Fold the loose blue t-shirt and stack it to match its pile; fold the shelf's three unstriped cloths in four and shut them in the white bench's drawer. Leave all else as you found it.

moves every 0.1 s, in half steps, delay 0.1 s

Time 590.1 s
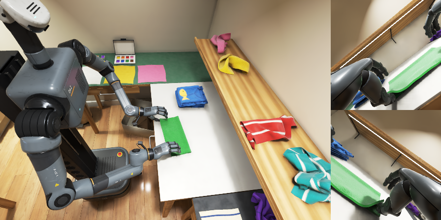C551 R516714353568571519568429519050t517514624i527580625m506580625r484580621e400673286 L500715412570571506429571494051t517487624i527420624m506420624r484420621e401667477

R498484500496500512500 L500484500498500514500
R502474500496500514500e479512523 L502478500498500516500
R504470501496500516500 L502474500500500516500
R506470501496500518500 L506470501500500518500
R506470501496500518500 L508466499500500518500
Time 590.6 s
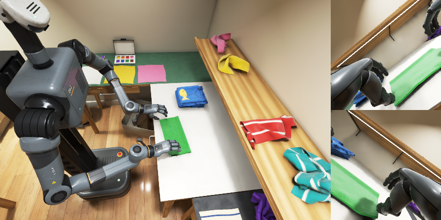C551 R516708353559579517576439521050t517514624i527580625m506580625r484580621e400673286 L500710413561579505421561493051t517487624i527420624m506420625r484420621e401665480

R502480500496500514500 L504476499498500512500
hold
hold
L498500500500500500500
hold
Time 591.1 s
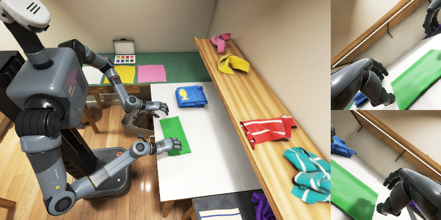C551 R516705353552584515581446522050t517514624i527580625m506580625r484580621e405669281 L500706413555584504417555493051t517487624i527420624m506420625r484420621e402664481

R502500500
R505500505500502502500 L507500495502504502500
R509500511499506506500 L513498492503510506500
R510500513499506510500 L518498488503514508500
R514498516498506512500 L522500489505516511500e529480508
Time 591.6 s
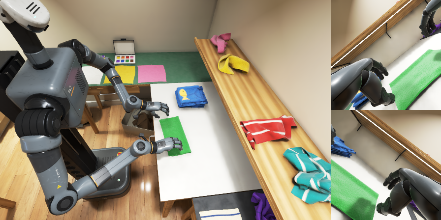C551 R517705354550585513583448520050t517514624i527580625m506580625r484580621e409670282 L502706411552585503415552498051t517487624i527420624m506420625r484420621e404662481

R514500516498508514500 L524500487504518513500
R516502516498510514500 L524500485504520513500
R516504518498510516500 L522500485506522513500
R514504518500510516500 L522500487506522515500
R514504516500512516500 L524502487506524517500
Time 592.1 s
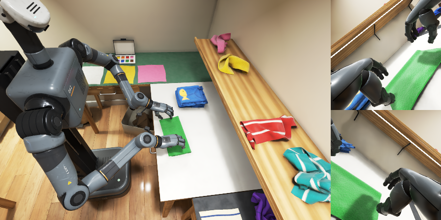C551 R521706359539592508591460514050t517514624i527580625m506580625r484580621e418670287 L508707407541591498410541517051t517487624i527420624m506420625r484420621e414656483

R516506516498512518500 L524504485506526517500
R516508516498510518500 L522504487506524517500
R512508516500512518500 L522504489506524517500
R511510511498512518500 L520504488506526517500
R511510511498512518500 L516506488506526517500e553444495
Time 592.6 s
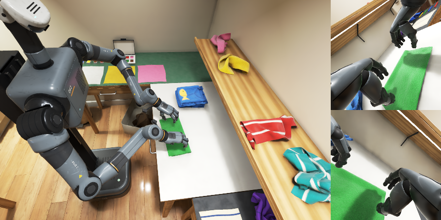C551 R524708363524597504597476503050t517514624i527580625m506580625r484580621e427671295 L514709403525597496412525541051t517487624i527420624m506420625r484420621e427645483

R509514509500512518500e531498526 L515508492506526517500e552440490
R509514507498510518500 L513508494506524517500e548440486
R507514505498510518500 L511508495506524515500
R505516505500512516500 L508510497506524515500
R504516502498510514500 L506510497506522515500
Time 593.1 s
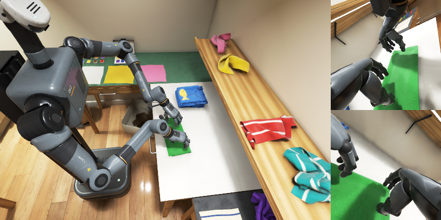C551 R526712365507600500600493493050t517514624i527580625m506580625r484580621e434671303 L517711401510600498422509563051t517487624i527420624m506420625r484420621e440628479

R502516500499506510500 L504510497504520515500
R500522500499504506500 L504516501503514510500
R500528500 L502522500503506504500
R500530500 L498532500502502502500
R498528500 L498538500
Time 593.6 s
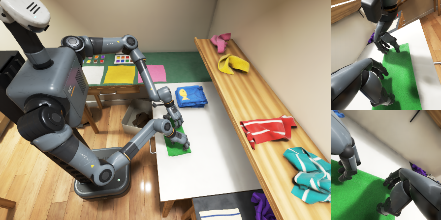C551 R526719365500600499599500488050t517514624i527580625m506580625r484580621e435671306 L518716400500600501431500573051t517487624i527420624m506420625r484420621e447622471

R498518500 L500526500
R500506500 L500510500
hold
hold
hold
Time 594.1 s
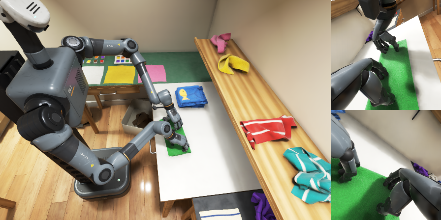C551 R526722365500600499599500488050t517514624i527580625m506580625r484580621e435672307 L518721400500600500431500573050t517487624i527420624m506420624r484420621e447624470

R500502500 L500502502
R500502500502500500500t499500500
R500502500 L498502502
L500504500
R500504500m500499500
L500502500i500501501
